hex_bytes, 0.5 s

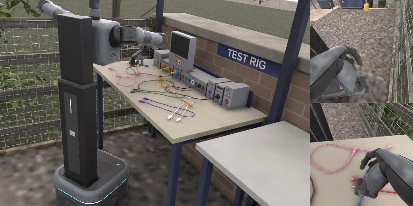R -91 658 2107, 17 88 -45, -97 22 6, 13, tips 17 25 108, 26 67 109, 6 44 75, -13 40 67. L -585 576 2172, -37 88 29, 36 -15 92, 18, tips 17 -22 108, 26 -71 109, 6 -44 74, -13 -41 66. Base. Camera 1568, 3 41 91, 100 -7 0

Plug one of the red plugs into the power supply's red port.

6819039027C882F896DCE800800800800800800800800800800800800800800800800800800CEE800800800800800800800800800800800800800800800
